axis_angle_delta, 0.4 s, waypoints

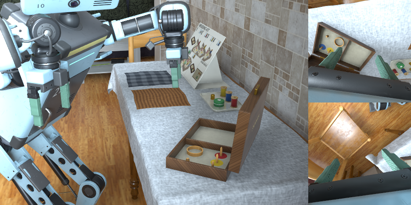R 304 -376 280, 0 0 -100, 0 100 0, 110. L 492 97 236, 8 3 -100, -19 98 1, 87. Base. Camera 846 -1114 658, -32 87 -37, 94 34 -1

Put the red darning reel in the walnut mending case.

right position: 0.0 0.0 0.0; rotation: -0.95 0.30 -0.04 0.1
left position: 3.6 9.2 -2.2; rotation: 0.14 -0.38 0.92 6.9; gripper: 7.8
base: 0.0 0.0 0.0
